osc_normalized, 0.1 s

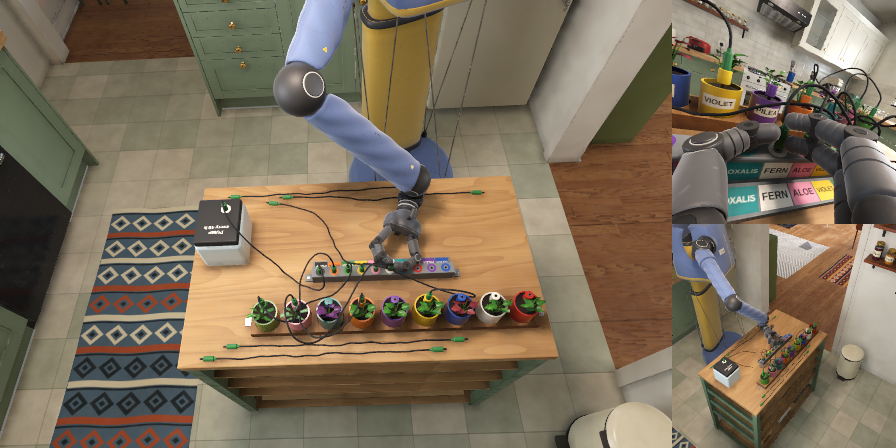R 799 -488 950, 77 -64 -2, -61 -74 28, 4, tips 0 -16 159, 15 10 162, -15 11 161. Base. Camera 1235 -769 2071, -48 15 -87, 37 93 -4

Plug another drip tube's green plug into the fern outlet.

[0.000, 0.000, 0.000, 0.000, 0.000, 0.000, 1.00, 0.000, 0.000, 0.000, 0.000, 0.000, 0.000, 0.000, 0.000, 0.000, 0.000, 0.000, 0.000]
